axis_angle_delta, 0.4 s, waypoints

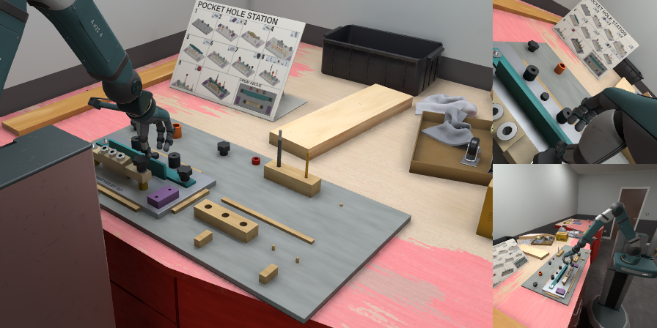R 174 -514 113, 0 0 -100, 19 -98 0, 32, tips 21 28 123, 24 75 125, 6 75 125. Base. Camera -736 309 779, 53 -68 -50, -78 -62 1

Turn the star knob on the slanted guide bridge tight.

position: -0.5 2.8 -0.2; rotation: -0.29 -0.15 0.95 0.3; gripper: 4.2; thumb: -1.1 -1.2 0.2; index: 0.0 0.1 0.0; middle: 0.0 0.0 0.0
base: 0.0 0.0 0.0
